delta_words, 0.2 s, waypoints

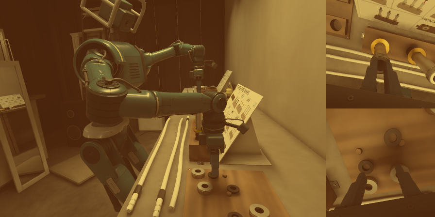R 140 324 544, 1 100 1, -16 1 -99, 54. L 180 154 995, 1 100 0, -16 0 -99, 13. Base. Camera 388, -2 23 97, 100 7 0

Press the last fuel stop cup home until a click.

R right 1 down 1 tipaway 0 L down 15 away 2 tipaway 0 close 1
